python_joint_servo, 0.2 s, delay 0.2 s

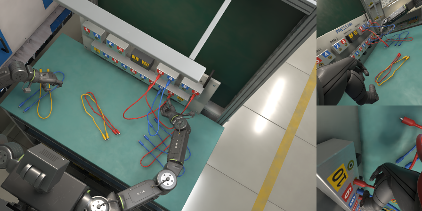R joints 74 40 -83 55 -42 44 -66, 716 -189 134, 59 80 11, 0 14 -99, 16, tips 14 19 90, 14 59 91, 5 37 60, -8 34 54, -18 33 49. L joints 114 87 -106 119 113 -54 -8, 436 274 223, -4 -23 -97, -77 63 -12, 14, tips 14 -21 90, 14 -58 91, 6 -37 62, -8 -34 55, -18 -33 50. Torso joints 656. Base. Camera 18 -312 1710, 38 8 -92, 49 -86 13
right.servo_j([1.291, 0.691, -1.457, 0.957, -0.725, 0.760, -1.157])
right.gripper.move(0.016)
right.move_thumb(0.014, 0.019, 0.090)
right.move_index(0.014, 0.059, 0.091)
right.move_middle(0.005, 0.037, 0.060)
right.move_ring(-0.008, 0.034, 0.054)
right.move_little(-0.018, 0.033, 0.049)
left.servo_j([1.997, 1.517, -1.857, 2.079, 1.965, -0.945, -0.146])
left.gripper.move(0.014)
left.move_thumb(0.014, -0.021, 0.090)
left.move_index(0.014, -0.058, 0.091)
left.move_middle(0.006, -0.037, 0.062)
left.move_ring(-0.008, -0.034, 0.055)
left.move_little(-0.018, -0.033, 0.050)
torso.move(0.656)
base.move(0.000, 0.000, 0.000)

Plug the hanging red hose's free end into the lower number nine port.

right.servo_j([1.306, 1.021, -1.548, 1.414, -0.766, 0.479, -1.034])
right.gripper.move(0.014)
right.move_thumb(0.014, 0.021, 0.090)
right.move_index(0.014, 0.058, 0.091)
right.move_middle(0.005, 0.037, 0.063)
right.move_ring(-0.008, 0.034, 0.056)
right.move_little(-0.018, 0.033, 0.050)
left.servo_j([2.009, 1.453, -2.040, 1.887, 2.067, -0.889, -0.394])
left.move_ring(-0.008, -0.034, 0.056)
left.move_little(-0.017, -0.033, 0.049)
